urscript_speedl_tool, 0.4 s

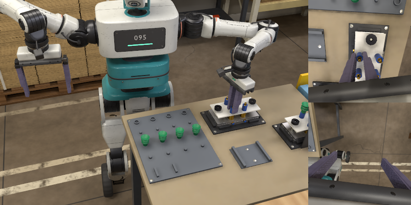R -353 736 950, 0 100 0, -99 0 -17, 128. L 327 913 1072, 0 100 0, -48 0 88, 19. Base. Camera 991, 1 64 77, 100 -1 0

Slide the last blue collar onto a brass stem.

speedl(in_tool([0.000, 0.000, 0.000, 0.00, 0.00, 0.00]), a=5) # right
rq_move(0) # right
speedl(in_tool([0.000, 0.000, 0.002, 0.00, 0.00, 0.00]), a=5) # left
rq_move(194) # left
set_base([0.000, 0.000, 0.000])
